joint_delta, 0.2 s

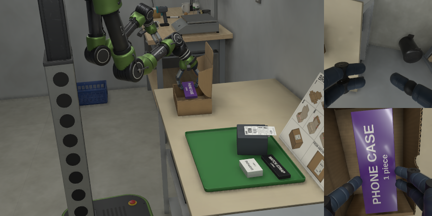R joints -43 10 92 -31 -78 -127, 477 71 917, -1 0 -100, -98 17 1, 52, tips 0 -34 145, 12 35 146, -12 35 146. L joints 27 -9 134 -26 -86 -116, 418 422 1044, 39 0 -92, -1 100 0, 35, tips 0 26 129, 12 -26 130, -12 -25 131. Torso joints 724. Base. Camera -58 -1780 1589, 19 91 -38, 97 -23 -5

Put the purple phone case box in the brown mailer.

R504500433491561534486t500515497i500487498m500487498 L501499501500500500501t500500500i500500500m500500500 B500500500
